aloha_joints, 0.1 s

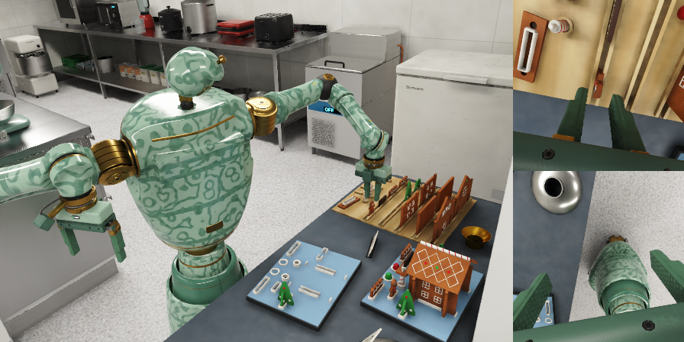R joints 152 80 -117 126 159 -131 144, 360 -361 322, 0 0 -100, -76 -65 0, 110. L joints 81 104 -94 114 107 -79 -42, 310 530 85, 0 0 -100, 97 26 0, 25. Torso joints 257. Base. Camera 1183 -416 871, -77 44 -47, 53 84 -9
[1.412, 1.811, -1.637, 1.988, 1.863, -1.373, -0.726, 0.23, 2.658, 1.391, -2.039, 2.200, 2.768, -2.286, 2.512, 1.00, 0.257, 0.000, 0.000, 0.000]

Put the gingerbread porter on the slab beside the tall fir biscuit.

[1.399, 1.795, -1.660, 1.974, 1.836, -1.332, -0.730, 0.23, 2.657, 1.390, -2.039, 2.200, 2.768, -2.286, 2.512, 1.00, 0.257, 0.000, 0.000, 0.000]
